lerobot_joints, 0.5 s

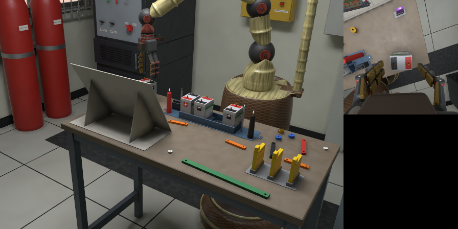R joints 59 11 26 89 0 54 -36, 338 -494 141, -1 0 -100, -38 -92 1, 102. Torso joints 186. Base. Camera 1799 413 713, -80 -42 -42, -47 88 2
{"j1.pos": 59.1, "j2.pos": 10.7, "j3.pos": 25.8, "j4.pos": 89.1, "j5.pos": -0.1, "j6.pos": 53.8, "j7.pos": -36.4, "grip.pos": 78, "t1.pos": 185.9, "forward.pos": 0.0, "left.pos": 0.0, "turn_left.pos": 0.0}

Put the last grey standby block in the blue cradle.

{"j1.pos": 59.1, "j2.pos": 10.9, "j3.pos": 26.4, "j4.pos": 89.4, "j5.pos": -0.3, "j6.pos": 52.4, "j7.pos": -36.3, "grip.pos": 78, "t1.pos": 185.9, "forward.pos": 0.1, "left.pos": 0.1, "turn_left.pos": 0.0}
